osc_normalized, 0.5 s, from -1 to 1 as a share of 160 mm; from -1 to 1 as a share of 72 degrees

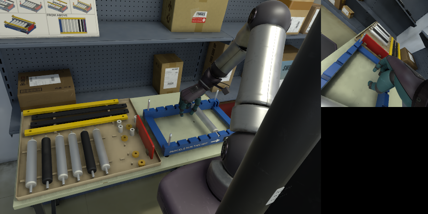R 492 -131 107, 4 0 -100, 0 100 0, 19, tips 15 23 124, 15 71 126, 6 43 74, -10 40 66, -21 39 59. Base. Camera -157 358 710, 71 -38 -59, -39 -91 13

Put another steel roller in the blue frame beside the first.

[-0.040, 0.763, 0.011, -0.001, 0.010, -0.003, 0.61, 0.000, 0.000, 0.000, 0.000, 0.000, 0.000, 0.000, 0.000, 0.000, 0.000, 0.000, 0.000, 0.000, 0.000, 0.000, 0.000, 0.000, 0.000]
